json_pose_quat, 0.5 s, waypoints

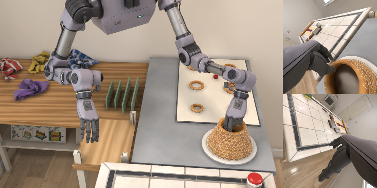R 361 -379 252, 0 -29 -96, 100 0 0, 96, tips 15 -12 123, 26 105 124, 5 106 125, -16 106 122, -40 102 103. L 590 203 167, 0 0 -100, -49 87 0, 19, tips 15 -30 124, 22 -64 125, 5 -64 125, -11 -40 66, -27 -38 59. Base. Camera 1443 -761 1253, -70 41 -59, 53 85 -3
{"right": {"position": [0.361, -0.379, 0.252], "rotation": [0.105, 0.699, 0.700, -0.103], "gripper": 0.096, "thumb": [0.015, -0.012, 0.123], "index": [0.026, 0.105, 0.124], "middle": [0.005, 0.106, 0.125], "ring": [-0.016, 0.106, 0.122], "little": [-0.040, 0.102, 0.103]}, "left": {"position": [0.590, 0.203, 0.167], "rotation": [0.002, -0.253, 0.967, 0.001], "gripper": 0.019, "thumb": [0.015, -0.030, 0.124], "index": [0.022, -0.064, 0.125], "middle": [0.005, -0.064, 0.125], "ring": [-0.011, -0.040, 0.066], "little": [-0.027, -0.038, 0.059]}, "base": [0.000, 0.000, 0.000]}

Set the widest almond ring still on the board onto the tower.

{"right": {"position": [0.360, -0.379, 0.252]}, "left": {"position": [0.453, 0.344, 0.161], "rotation": [0.001, -0.253, 0.967, 0.001], "gripper": 0.020, "thumb": [0.015, -0.029, 0.124], "index": [0.022, -0.065, 0.125]}}
